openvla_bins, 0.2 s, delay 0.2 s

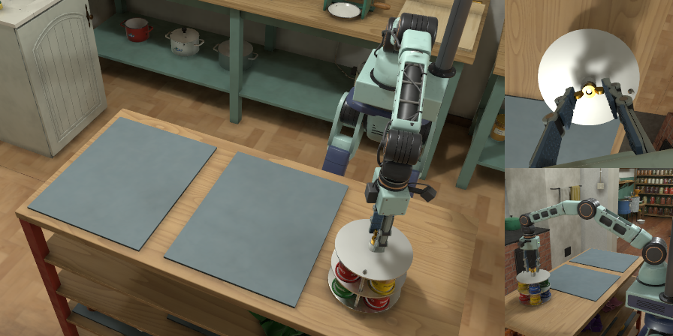R 299 162 1312, -3 73 68, 2 68 -73, 46. Base. Camera 1999, 3 -73 -68

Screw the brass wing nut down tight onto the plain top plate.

128 128 128 126 196 190 55 128 128 128
